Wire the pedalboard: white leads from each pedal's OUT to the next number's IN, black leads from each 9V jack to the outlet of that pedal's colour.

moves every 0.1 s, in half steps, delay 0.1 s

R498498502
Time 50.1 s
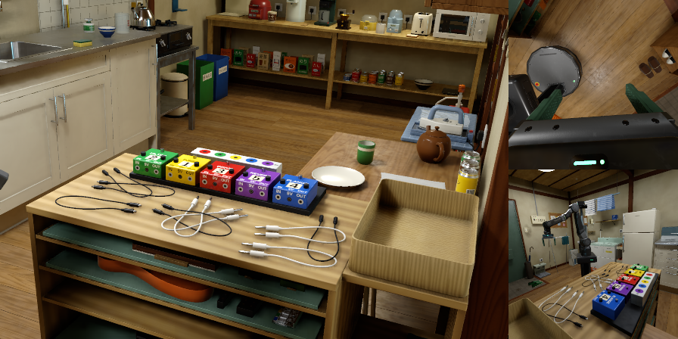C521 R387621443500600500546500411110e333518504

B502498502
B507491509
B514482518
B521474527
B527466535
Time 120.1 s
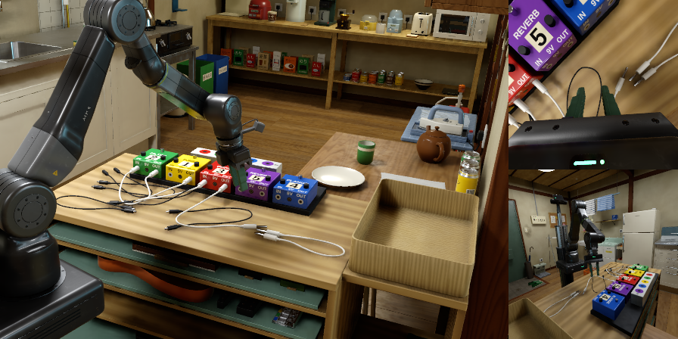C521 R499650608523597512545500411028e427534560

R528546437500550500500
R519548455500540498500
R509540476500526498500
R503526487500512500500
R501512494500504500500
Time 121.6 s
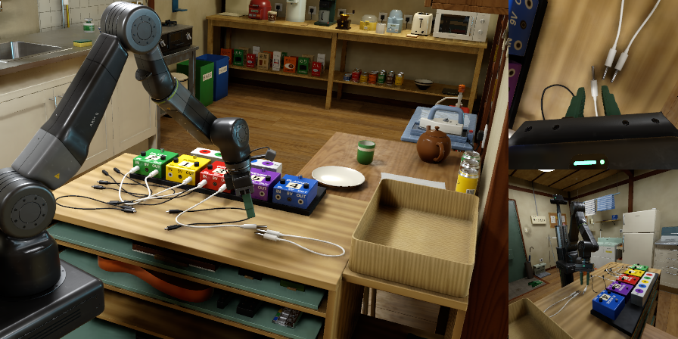C521 R505662595526596503509500400028e435539561

R498512498500502500500
R496524499
R496532499
R498532498
R498528498500502500500
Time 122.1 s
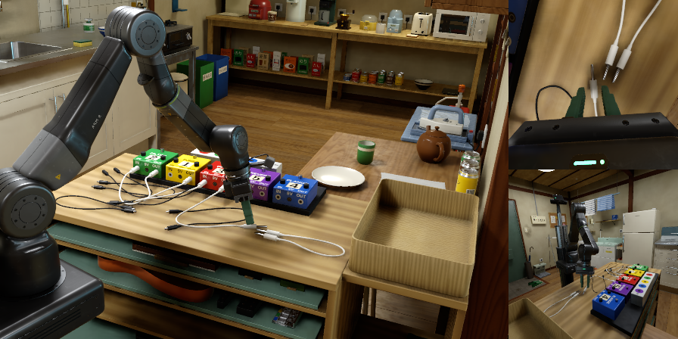C521 R505668595526597502508500400028e437541563

R497522496
R498512498500500500500
hold
hold
R498500498500500500472
hold
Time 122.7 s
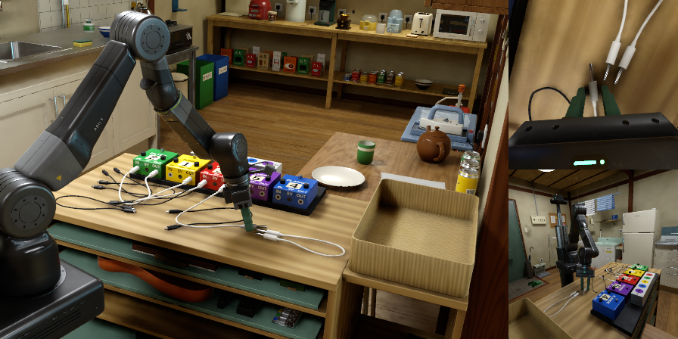C521 R505672595526597502508500400028e439544565

hold
R500498500
hold
hold
hold
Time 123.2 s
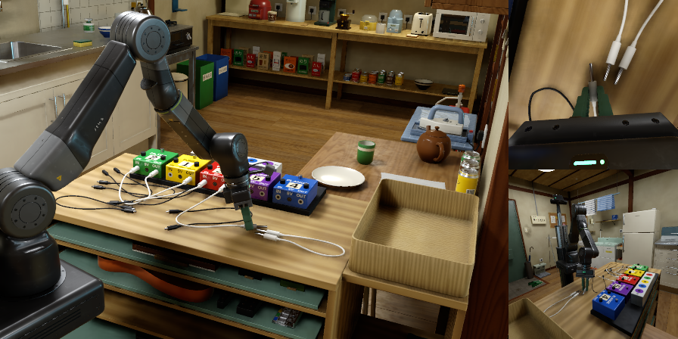C521 R505672595526597502508500400013e439544565

hold
R498490498
R498480500500498500500
R501464504500490500500
R506452509500480500500
R513442514500462500500
R517442523500446500500
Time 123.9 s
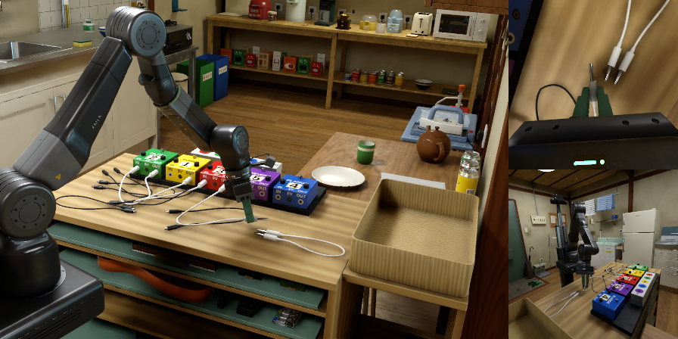C521 R506666596526597504515500401013e437541563

R525450534500434500500
R531462541500428500500
R536480546500426500500
R536496548500428500500
R533514542500434500500
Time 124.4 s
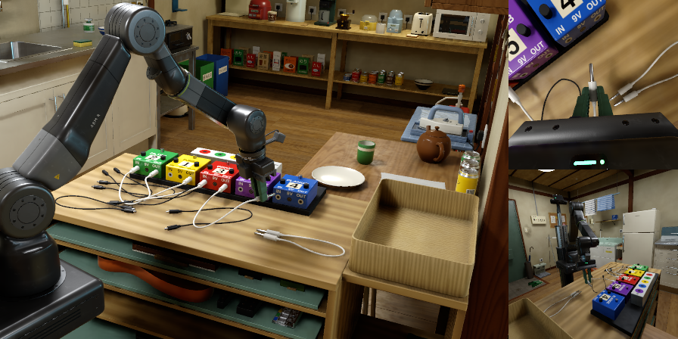C521 R513655606519597517568500426013e439540560

R528526535502442500500
R517534525502460500500
R508534517500478498500
R502524510500490498500
R501514506
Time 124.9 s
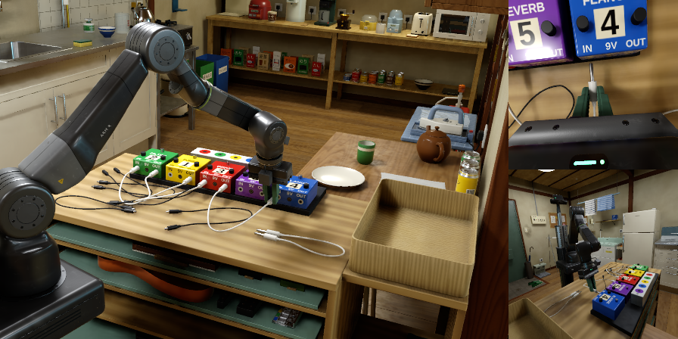C521 R520662614510597524593500462013e448550565

R500506502
hold
hold
hold
R498498502
R501498506
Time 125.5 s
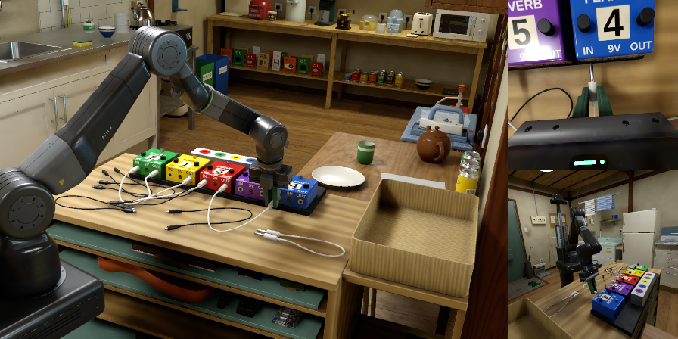C521 R520664615510597524593500464013e449551566

R502498510
R502498512
R502498512
R502498508
R501498504
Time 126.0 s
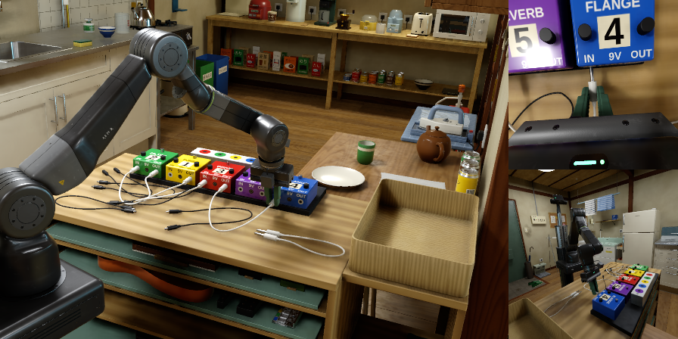C521 R521664618509597524593500464013e449553567

hold
hold
R501498504
R502498510
R506498517
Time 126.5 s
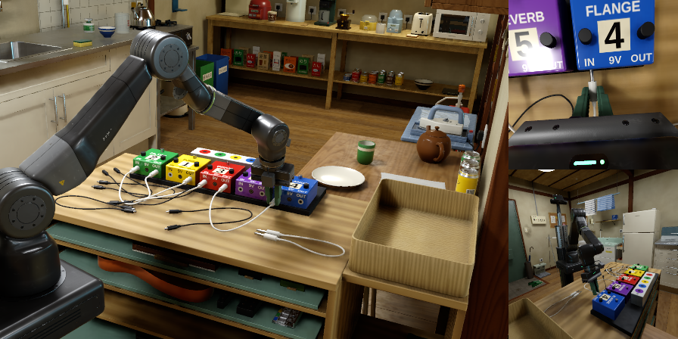C521 R521664619509597524593500464013e449554567

R506498521
R509498523
R509498525
R510498527
R509498523
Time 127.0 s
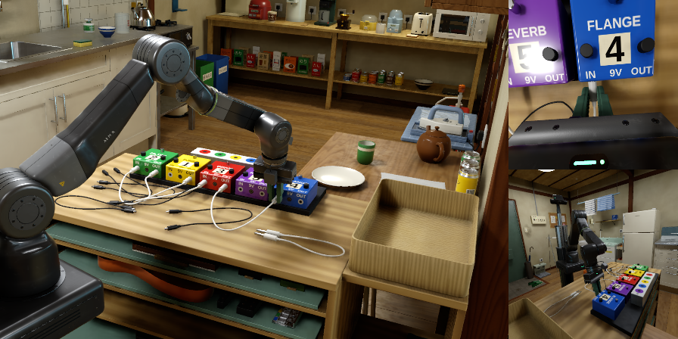C521 R523664623509597523593500464013e450557570

hold
hold
R501498506
R498498498504500497512
R497498496
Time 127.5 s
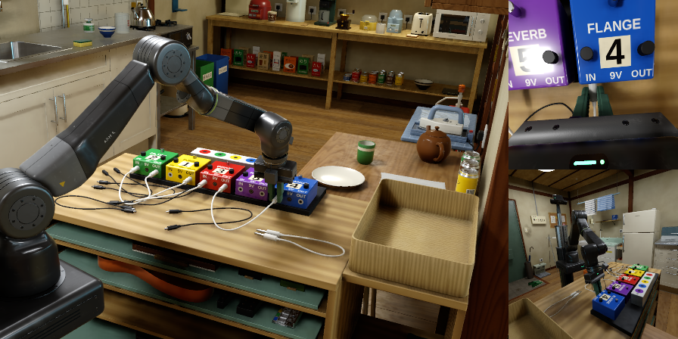C521 R523664623509597523593500464013e450557570

R497498496
hold
hold
hold
hold
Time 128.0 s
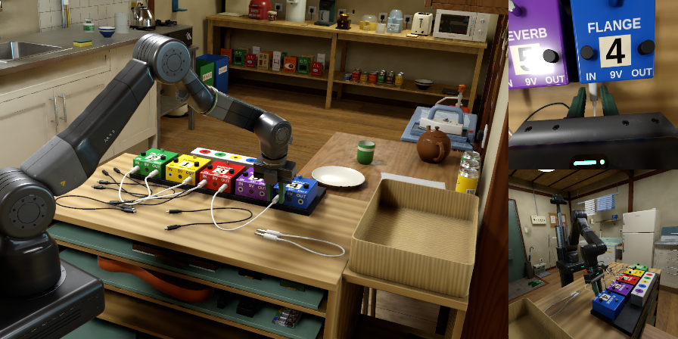C521 R523664623509597524593500464025e450556570

R498490498
R497482496500498500500
R496468491500490500500
R494456483500478500500
R494448471500462500500
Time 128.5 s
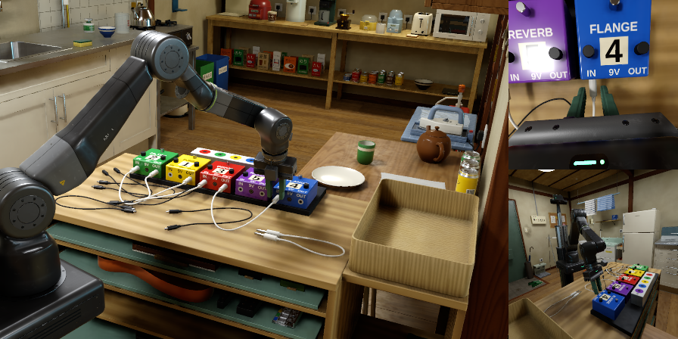C521 R523660622508597524595500469025e449554568

R494448460500448500500
R491458447500438500500
R491472435500432500503
R489486427500430500500
R490496422500430500500
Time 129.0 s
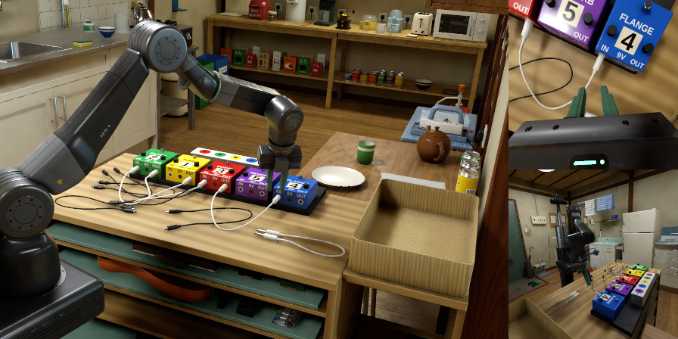C521 R521649608495597525598500521025e450548559

R492502420500430500500
R492508422500430500500
R489522429498432500500
R491536438498434500500
R495544454500442500500
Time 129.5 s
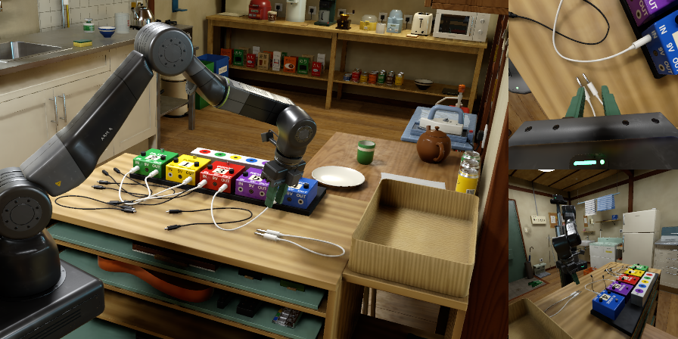C521 R519653588481597517566500575028e454548552

R496544468500454500500
R494536481500470500500
R496522489500484500500
R497510495
hold
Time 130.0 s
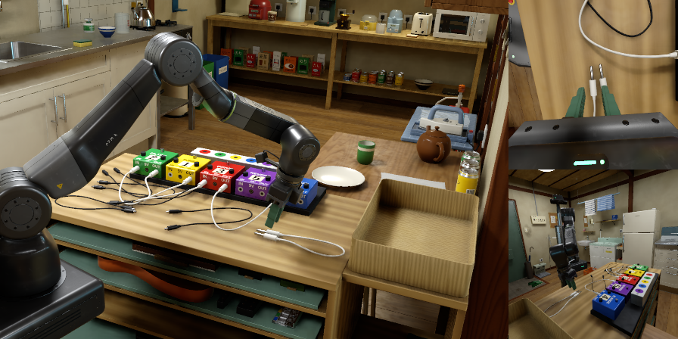C521 R519662582476596511540500592028e459553552

R498498500500500498500
hold
hold
R498504498
R497512496500500500495
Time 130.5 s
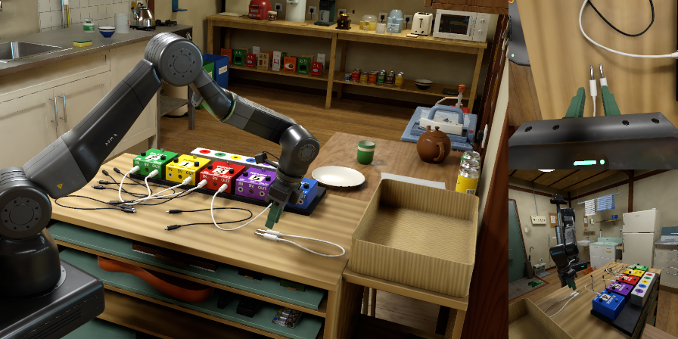C521 R519662582477597510540500592028e459553553

R497522496
R497530495500502500493
R497534495
R497530496
R498520498
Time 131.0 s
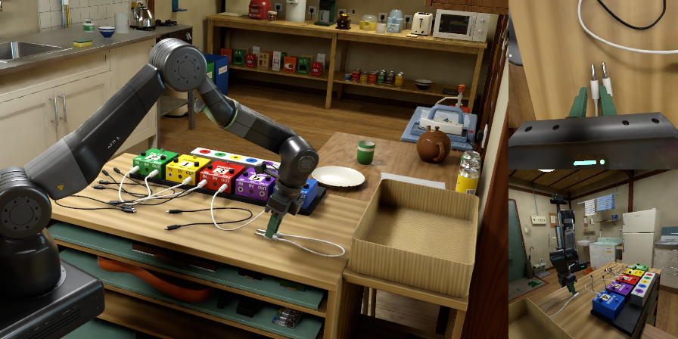C521 R519670581476597510541500591021e461556553

R498510500
R498504500
hold
R498498498500500500479
hold
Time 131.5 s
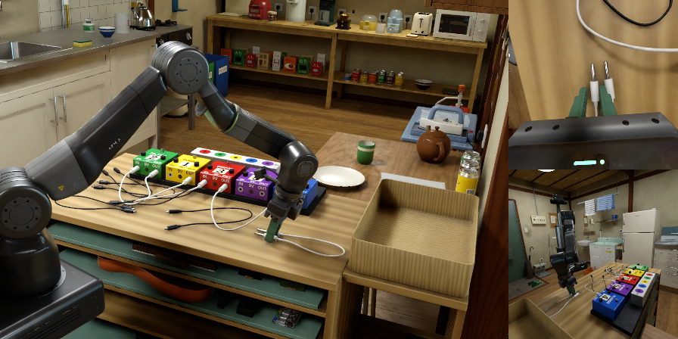C521 R519672581476597510541500591021e462557554

hold
R498498500
hold
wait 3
R498490500
R496480501
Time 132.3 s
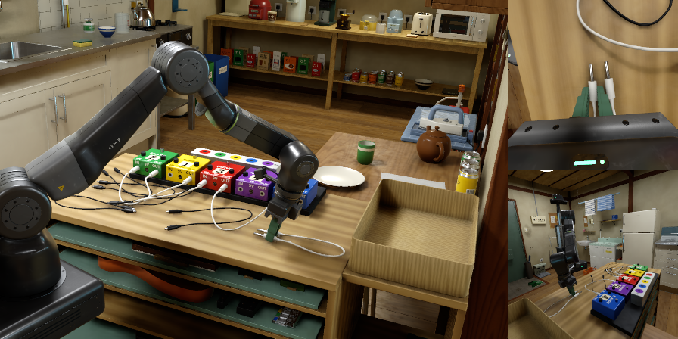C521 R519672581476597510541500591013e462557554

R490460502500508500500
R480444502500518500500
R458432506500534500500
R437434513500548500500
R416450517500560500500
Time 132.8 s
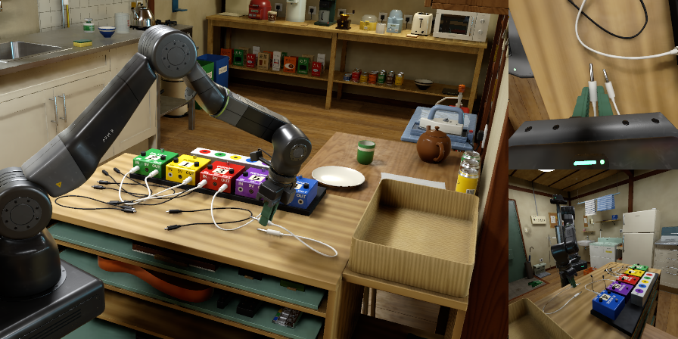C521 R513660582479597515557500582013e456549551

R400470522500566500500
R401486533500568500500
R414496546500568500500
R445500569500568500500
R476500591500568500500
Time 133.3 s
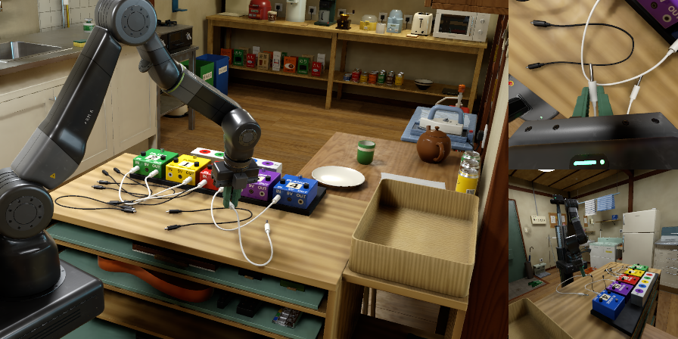C521 R490654591492597524594500534013e436533549

R499500606502568500500
R511504612502566500500
R515514601502560500500
R513526583502552500500
R509534555502536500500
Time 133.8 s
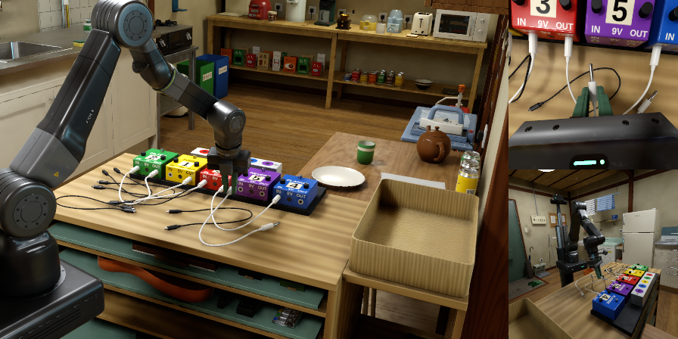C521 R491657619506597525597500477013e431537562

R506536531502520500500
R505526513
R503514505500502500500
R500506502
hold
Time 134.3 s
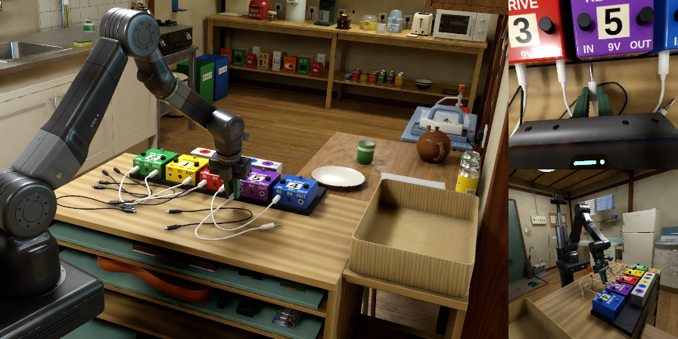C521 R492664625510597524593500464013e433543570

hold
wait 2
R500498502
R504498507
R505498513
R506498517
